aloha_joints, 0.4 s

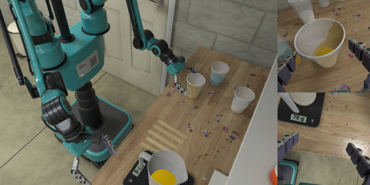R joints 33 36 130 17 65 -36, 631 -481 121, 50 0 -87, -1 -100 0, 116. L joints -7 51 163 1 30 -1, 717 97 52, 86 -10 -50, -12 -99 0, 116. Torso joints 235. Camera 908 -674 844, -37 56 -74, 83 55 0
[-0.114, 0.887, 2.851, 0.012, 0.520, -0.016, 1.00, 0.571, 0.632, 2.276, 0.303, 1.131, -0.626, 1.00, 0.235]

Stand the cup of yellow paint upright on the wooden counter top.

[-0.114, 0.806, 2.872, 0.011, 0.520, -0.016, 1.00, 0.571, 0.631, 2.277, 0.303, 1.131, -0.626, 1.00, 0.235]
